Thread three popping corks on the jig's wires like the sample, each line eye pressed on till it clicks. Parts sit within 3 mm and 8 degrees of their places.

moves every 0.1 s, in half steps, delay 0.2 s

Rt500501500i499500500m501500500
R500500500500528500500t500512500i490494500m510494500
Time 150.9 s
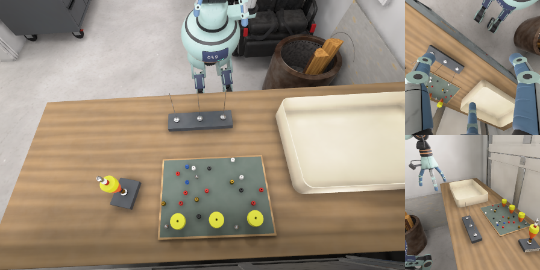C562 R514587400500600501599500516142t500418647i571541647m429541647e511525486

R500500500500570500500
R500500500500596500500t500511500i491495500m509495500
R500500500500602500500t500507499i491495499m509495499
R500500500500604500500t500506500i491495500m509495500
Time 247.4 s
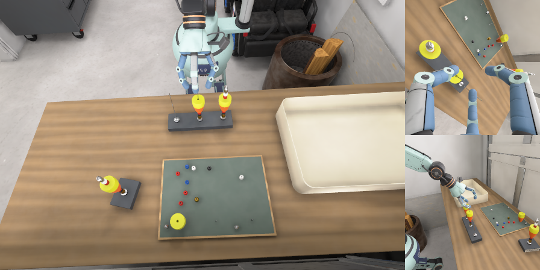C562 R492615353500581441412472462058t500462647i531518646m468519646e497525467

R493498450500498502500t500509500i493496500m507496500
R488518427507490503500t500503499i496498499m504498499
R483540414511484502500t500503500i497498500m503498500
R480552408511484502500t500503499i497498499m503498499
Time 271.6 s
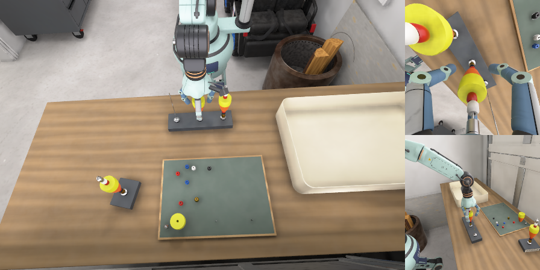C562 R492643356500600499416499446069t500457647i537521647m463522647e496535430

R500538502
hold
hold
R498508502t500512500i490494500m510494500
R498478502
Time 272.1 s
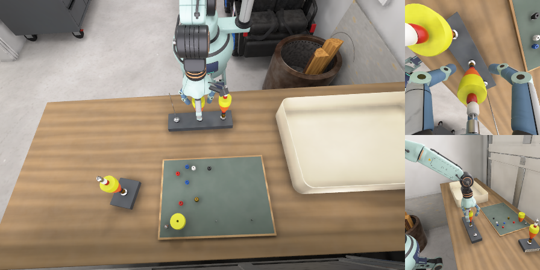C562 R492643356500600499416499446069t500457647i537521647m463522647e496535430

R500438500t500512500i489494500m511494500
R501410496t500502499i498499499m502498499
R500424463496502499500t500503499i497498499m503498499
R500458426494502499500t500501500
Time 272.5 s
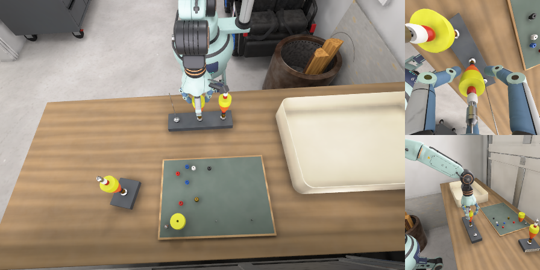C562 R492634356500600500416500446046t500469647i527515647m473516647e496533434

R500490406492502500500t500503500i496498500m504498500
R500512398490502500500
R498528400488502501500i498499500m502499500
R497538402484504500500
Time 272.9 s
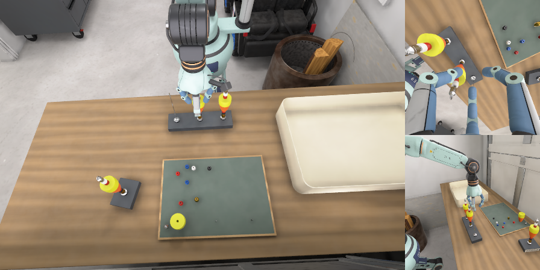C562 R492626343500600496415498447042t500471646i525514646m475514646e496536427

R497542402484504500500t500502500i498499500m502499500
R495542405484502502500t500501500i499499500m501499500
R495544405484502502500t500501500i498499500m502499500
R495544405485504499500t500499500i501500500m499500500
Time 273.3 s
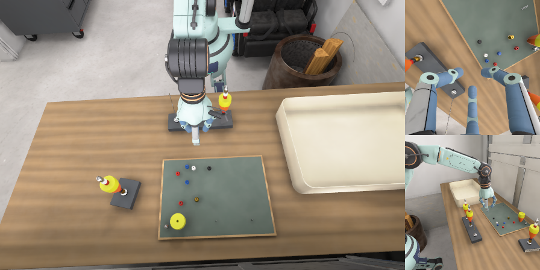C562 R492635318500599485414492450037t500473646i523513646m477513646e495549409

R495546405485504499500t500501500i498499500m502499500
R495548405484502500500
R497552411484502500500t500502500
R495558423484502500500t500499500i501501500m499500500
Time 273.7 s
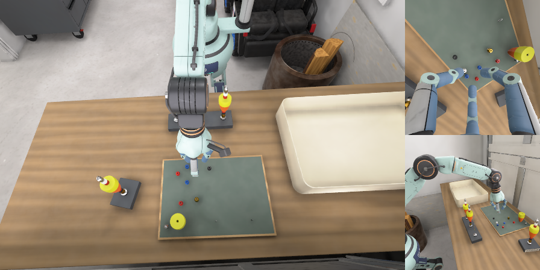C562 R491644297499597476413488453035t500473646i522512646m478512646e494564395

R498556443488502501500t500500501m498501501
R498548464492502500500
R500528482
R499510496
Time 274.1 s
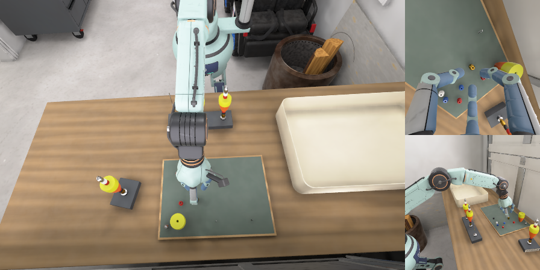C562 R490656282499595468412484455035t500473647i522513646m478512646e494578387

R500500500498500500500
hold
hold
hold
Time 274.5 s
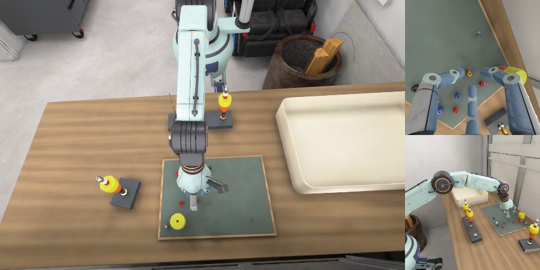C562 R490658281499594466412483456036t500474647i522513646m477513647e494579386

hold
R499518494t500506500i491495501m505497500
R499534488
R499532488t500506499i496497500m505497499
R500518492t500506499i496497499m506497499
